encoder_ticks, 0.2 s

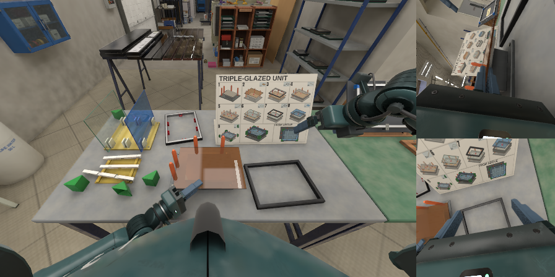R joints 36 70 -22 127 -116 89 42, 448 -328 250, 53 1 -85, 1 -100 0, 110. L joints -3 41 -50 113 -138 -12 -109, 363 32 74, 65 -76 1, 1 -1 -100, 4. Torso joints 468. Base. Head 0 45. Camera 111 0 549, 71 0 -71, 0 -100 0
2460,2844,1801,3496,730,3059,2524,110,2010,2510,1482,3336,480,1908,804,4,468,0,0,2048,2047,2559

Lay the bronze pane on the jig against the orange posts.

2460,2844,1801,3496,730,3059,2524,110,2014,2511,1477,3332,477,1898,806,0,468,0,0,2048,2047,2559
